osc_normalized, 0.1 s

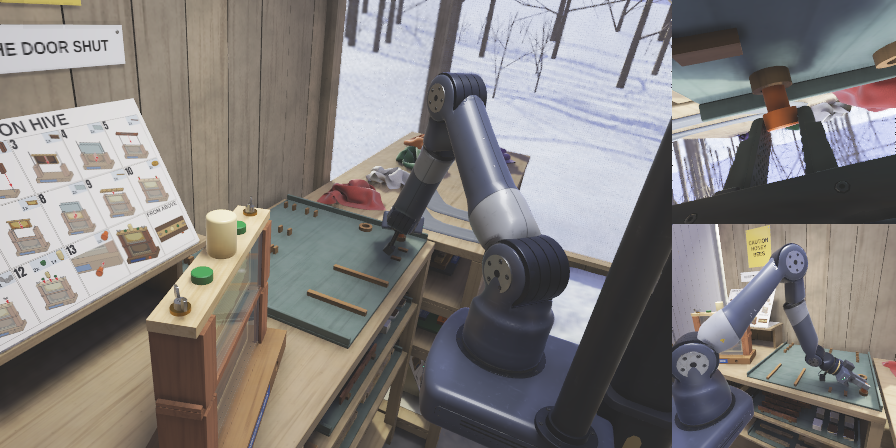R 405 -447 55, 22 -84 -50, 97 26 0, 25. Base. Camera 80 783 639, 36 -83 -43, -89 -44 9

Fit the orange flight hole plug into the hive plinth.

[-0.002, 0.003, 0.053, 0.000, 0.000, 0.000, 0.99, 0.000, 0.000, 0.000]
